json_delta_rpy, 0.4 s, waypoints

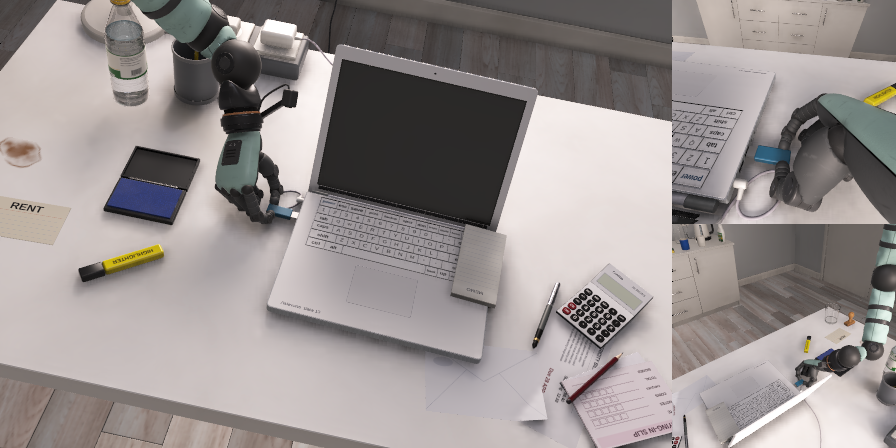R 255 -190 734, 44 -26 -86, -56 -82 -4, 6, tips 16 30 108, 22 58 110, 5 45 62, -12 43 56, -28 41 51. Base. Camera 76 -983 1628, 23 63 -74, 97 -22 11

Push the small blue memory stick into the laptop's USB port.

{"arm": {"position": {"x": 1.9, "y": -0.4, "z": 0.9}, "grip": 0.00, "thumb": {"thumb_x": 1.3, "thumb_y": 6.4, "thumb_z": -2.2}, "index": {"index_x": -1.0, "index_y": -7.0, "index_z": -4.1}, "middle": {"middle_x": 0.0, "middle_y": 0.0, "middle_z": -0.1}, "ring": {"ring_x": 0.2, "ring_y": -0.5, "ring_z": 0.2}, "little": {"little_x": 0.2, "little_y": 0.1, "little_z": 0.0}}, "base": {"forward": -0.1, "left": -0.1, "turn_left": 0.0}}
